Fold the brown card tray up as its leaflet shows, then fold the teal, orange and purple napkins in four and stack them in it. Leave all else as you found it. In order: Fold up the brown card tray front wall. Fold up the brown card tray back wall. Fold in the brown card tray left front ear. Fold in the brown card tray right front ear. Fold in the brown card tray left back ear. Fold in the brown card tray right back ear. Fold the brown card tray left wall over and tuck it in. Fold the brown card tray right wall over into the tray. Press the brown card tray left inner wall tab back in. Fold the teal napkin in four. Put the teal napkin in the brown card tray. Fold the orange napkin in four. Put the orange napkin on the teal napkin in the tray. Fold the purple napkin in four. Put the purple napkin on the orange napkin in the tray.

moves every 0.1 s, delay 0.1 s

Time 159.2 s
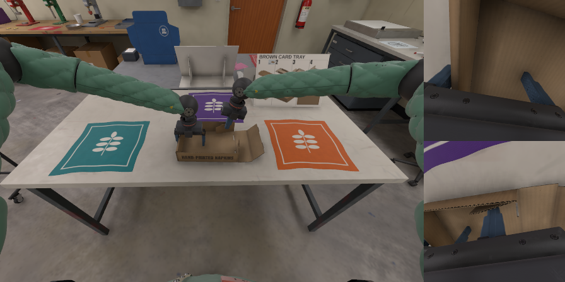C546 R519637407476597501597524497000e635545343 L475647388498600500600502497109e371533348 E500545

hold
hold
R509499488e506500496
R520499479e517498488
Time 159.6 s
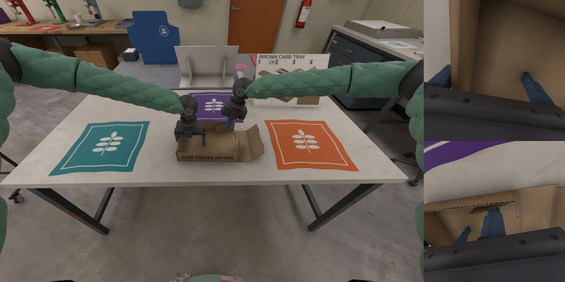C546 R519637407476597501597524497000e635545343 L475647388498600500600502497109e371533348 E500545

R528498482
R532497489500500501510
R533491489499500504507
R531485486499500507509
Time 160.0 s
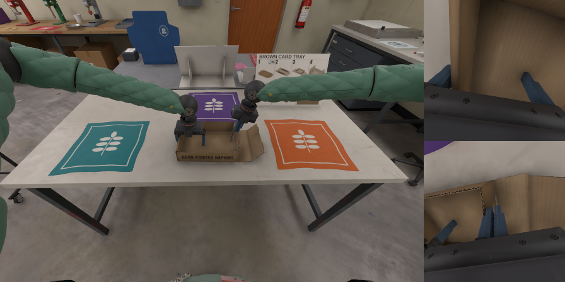C546 R534635399473596501596527497005e649544332 L475647388498600500600502497109e370533348 E500545

R530480481500500510500
R531479478501500513518e538509460
R532484478500500513500
R531490480500500512512
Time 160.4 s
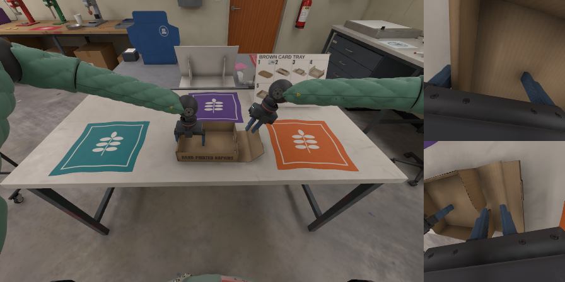C546 R545628391459591502591541497022e663546318 L475647388498600500600502497109e370534348 E500545

R529502485500500511500
R525511491500500511496
R508517496500500509500
R491519498500500506487
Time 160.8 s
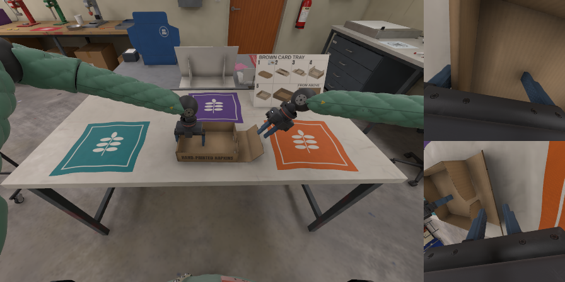C545 R557631386444583502583556497030e675553301 L474647389498600500600502497109e370534349 E500545

R482519499
R482520500500500500491e488507519
R487514500500500500500
R492507499
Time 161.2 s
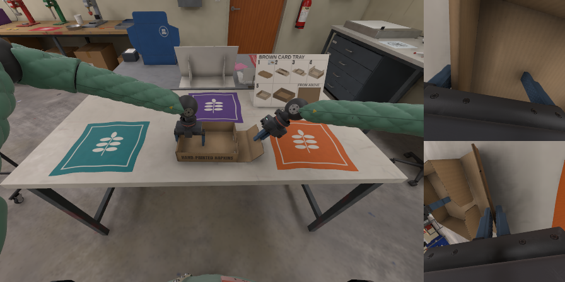C546 R551639386441581502581559498008e673557304 L474647388498600500600502497109e370533348 E500545

R497502499
hold
hold
R499498499500500500492
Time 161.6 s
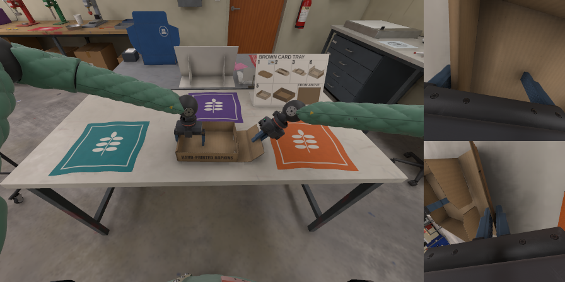C546 R550641386441581502581559498008e672558305 L474647389498600500600502497108e370533348 E500545

hold
hold
hold
hold
hold
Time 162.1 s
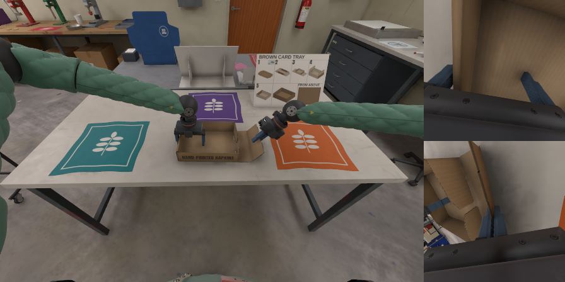C546 R549641386441580502580559498002e672558305 L475647388498600500600502497109e370533348 E500545

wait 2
R497495499500500492500
R495490499500500486500
R493486500500500484500 L496505499
R492487499500500484500
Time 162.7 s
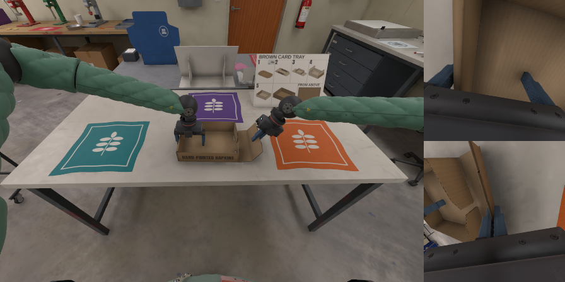C546 R549638386452588501588548497002e670554309 L474647388498600500600502497109e370533348 E500545

R491487499500500484500
R491487499500500484500e474477529
R490488500500500484500
R490488500500500484500
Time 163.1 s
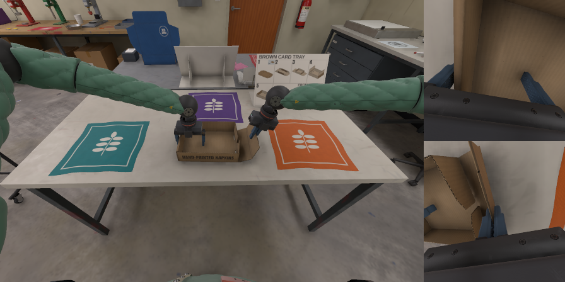C546 R545633386478598501598522497002e659541321 L475647388498600500600502497109e370533348 E500545

R490489499500500484500
R489490499500500484500
R488490499500499484500
R489491500500499486500
